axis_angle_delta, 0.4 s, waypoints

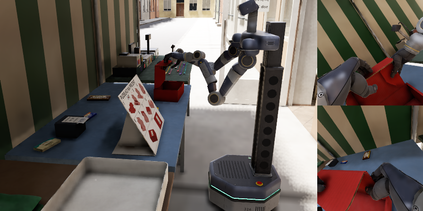R 629 -126 964, 2 85 -52, 99 -8 -8, 2, tips 13 32 124, 21 49 125, 4 51 125, -12 53 119, -27 52 108. L 558 -38 1035, 60 -31 -74, -70 23 -67, 40, tips 16 -20 124, 21 -73 126, 3 -78 124, -12 -78 120, -28 -75 109. Base. Camera 411 1985 1398, 11 -94 -31, -99 -11 -1

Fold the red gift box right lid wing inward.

right position: 0.0 0.1 -0.5; rotation: -0.89 0.39 0.24 0.4; gripper: 0.0; thumb: 0.2 2.8 -1.1; index: -0.2 -2.0 -1.0; middle: 0.1 -0.9 -0.5; ring: -0.1 0.0 0.0; little: 0.0 0.0 0.0
left position: -0.3 0.1 1.4; rotation: 0.16 0.99 0.00 3.7; gripper: 3.7; thumb: 0.0 -0.1 0.0; index: 0.0 0.1 0.0; middle: 0.0 0.5 0.1; ring: -0.1 0.5 0.1; little: 0.0 0.0 0.0
base: 0.0 0.0 0.0
